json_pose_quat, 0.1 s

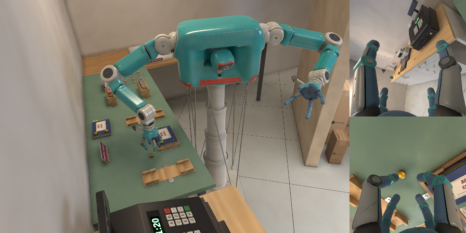R 286 -390 65, 0 0 -100, -40 92 -1, 50, tips 0 -32 123, 32 0 123, 0 32 123, -32 0 123. L 428 291 354, 76 -64 -11, -63 -69 -36, 126, tips 0 73 123, 73 0 123, 0 -73 123, -73 0 123. Base. Camera 1312 -233 964, -82 -2 -57, 4 100 -8
{"right": {"position": [0.286, -0.390, 0.065], "rotation": [0.002, -0.206, 0.979, -0.003], "gripper": 0.050, "thumb": [0.000, -0.032, 0.123], "index": [0.032, 0.000, 0.123], "middle": [0.000, 0.032, 0.123], "ring": [-0.032, 0.000, 0.123]}, "left": {"position": [0.428, 0.291, 0.354], "rotation": [0.111, 0.641, -0.381, 0.657], "gripper": 0.126, "thumb": [0.000, 0.073, 0.123], "index": [0.073, 0.000, 0.123], "middle": [0.000, -0.073, 0.123], "ring": [-0.073, 0.000, 0.123]}, "base": [0.000, 0.000, 0.000]}

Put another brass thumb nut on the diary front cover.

{"right": {"position": [0.293, -0.395, 0.062], "rotation": [0.002, -0.412, 0.911, -0.002]}}
